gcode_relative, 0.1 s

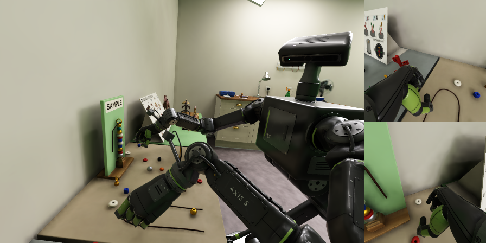R 658 -199 58, 39 32 -86, 63 -78 0, 23, tips 16 20 106, 17 73 107, 6 43 74, -10 40 66, -22 39 59. L 576 228 69, 34 -37 -87, -75 -67 0, 18, tips 17 -24 107, 17 -71 108, 6 -44 75, -10 -40 66, -21 -39 59. Base. Camera 494 584 408, -6 -96 -26, -100 4 6

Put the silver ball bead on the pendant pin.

T1 G91 G1 X-15.1 Y17.7 Z1.2 A-0.2 B0.2 C1.9 S22.5
T2 G91 G1 X0.0 Y0.0 Z0.0 A0.0 B0.0 C0.0 S18.8
